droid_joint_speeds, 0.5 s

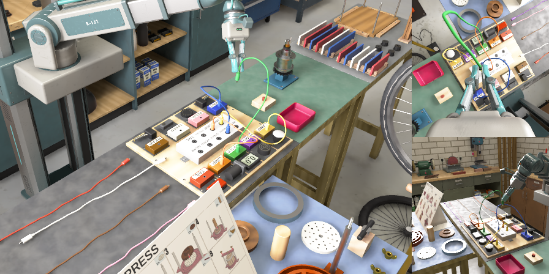R joints -30 108 93 89 -30 -94 51, 676 231 263, 43 -33 -84, -48 -87 10, 5. Torso joints 624. Camera 1369 -743 960, -49 60 -63, 75 66 5

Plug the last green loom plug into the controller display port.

[-0.02, -0.37, -0.022, -0.021, -0.02, 0.34, 0.24, 1.00, 0.000]
